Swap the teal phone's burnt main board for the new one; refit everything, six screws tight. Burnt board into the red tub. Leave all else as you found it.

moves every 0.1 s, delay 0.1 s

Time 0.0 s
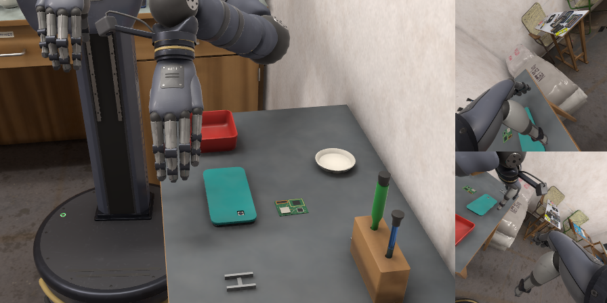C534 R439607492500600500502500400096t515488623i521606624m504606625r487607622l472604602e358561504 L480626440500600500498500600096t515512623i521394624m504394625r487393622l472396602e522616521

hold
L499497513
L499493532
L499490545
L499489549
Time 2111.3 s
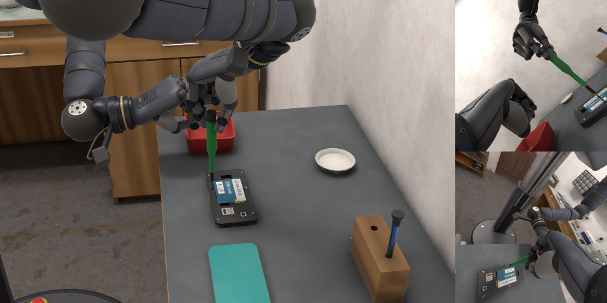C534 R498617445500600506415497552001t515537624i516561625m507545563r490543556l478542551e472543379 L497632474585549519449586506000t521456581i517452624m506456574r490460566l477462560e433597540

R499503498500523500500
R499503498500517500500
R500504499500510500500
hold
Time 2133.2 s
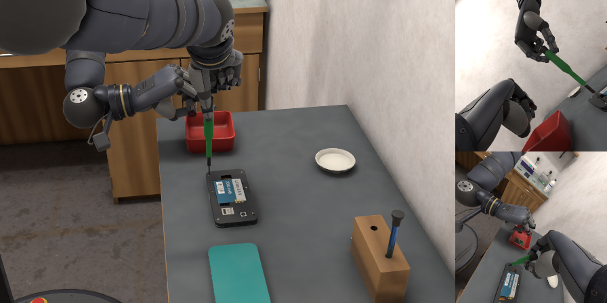C534 R495617455504600502506498600001t516537624i516562625m507545563r490543556l478542551e463539365 L495632485585549519449586506000t521456581i517452624m506456574r490460566l477462560e432596550

hold
R499504499499507501500
R498504499499514501500
R497504499500522500500e485518492
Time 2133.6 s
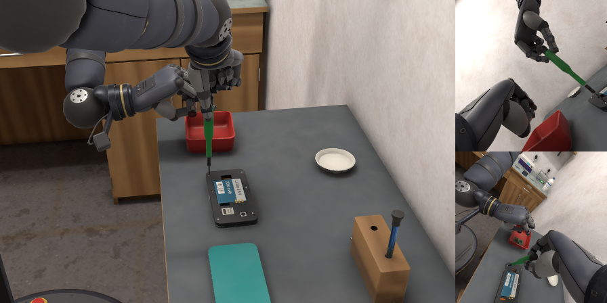C534 R495617455504600501510499599001t516537624i516562625m507545563r490543556l478542551e463539364 L495632485585549519449586506000t521456581i517452624m506456574r490460566l477462560e432596550

R497504499500528500500e478530491
R498504498500531500500
R499504498500532500500
R500504499500533500500
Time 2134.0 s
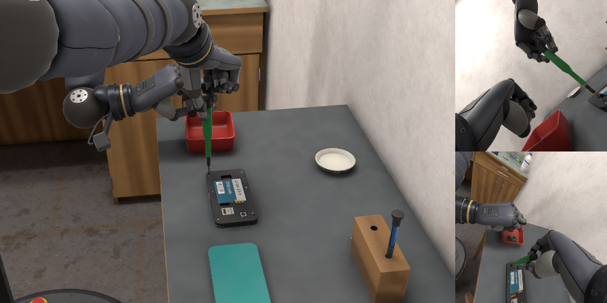C534 R494617455504600500551498586001t516537624i516562625m507545563r490543556l478542551e454551361 L495632485585549519449586506000t521456581i517452624m506456574r490460566l477462560e432596550

R500504500499532500500
R500504500499526500500
R499504500500519500500
R499504499500511500500
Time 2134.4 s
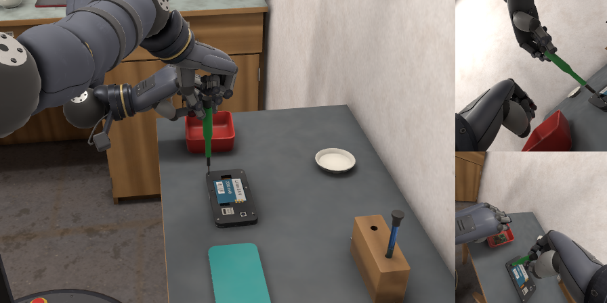C534 R495617455504600498581498559001t516537624i516562625m507545563r490543556l478542551e450561365 L495632485585549519449586506000t521456581i517452624m506456574r490460566l477462560e432596550

hold
hold
hold
R500504500499507501500
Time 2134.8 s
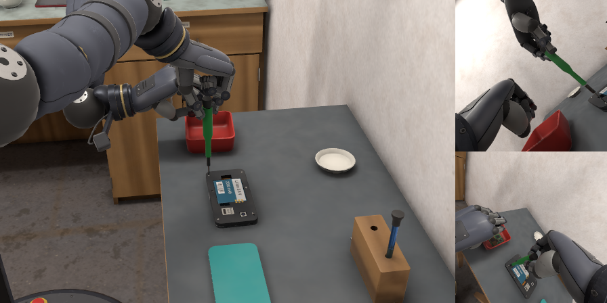C534 R494617455504600499584497554001t516537624i516562625m507545563r490543556l478542551e449562365 L495632485585549519449586506000t521456581i517452624m506456574r490460566l477462560e432596550

R500504500499514501500
R499504500500522501500e499516515
R498504500500529501500e500520521
R498504501499532501500
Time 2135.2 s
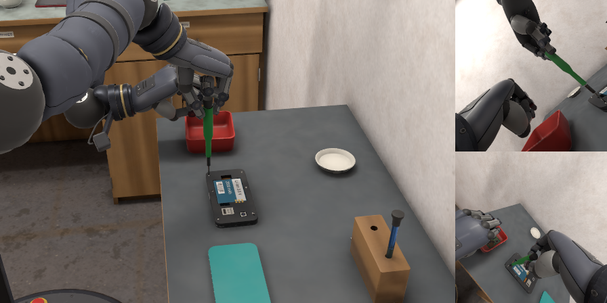C534 R495617455503600498593498537001t516537624i516562625m507545563r490543556l478542551e449566369 L495632485585549519449586506000t521456581i517452624m506456574r490460566l477462560e432596550

R499504501499532500500
R500504501499532500500
R499504500499531501500e501520531
R499504500499526501500e501514527
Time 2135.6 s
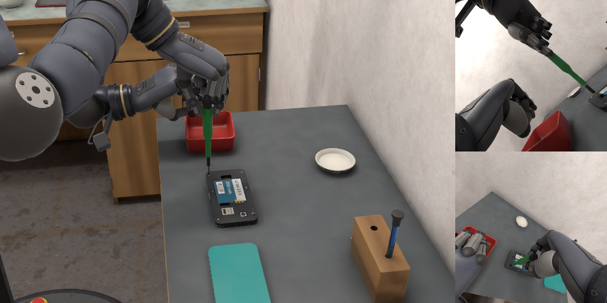C534 R494617456502600497600498492001t516537624i516562625m507545563r490543556l478542551e450575381 L495632485585549519449586506000t521456581i517452624m506456574r490460566l477462560e432596550

R499504500500519500500e500510520
R499504500500510500500e499506511
hold
R500504499499501501500
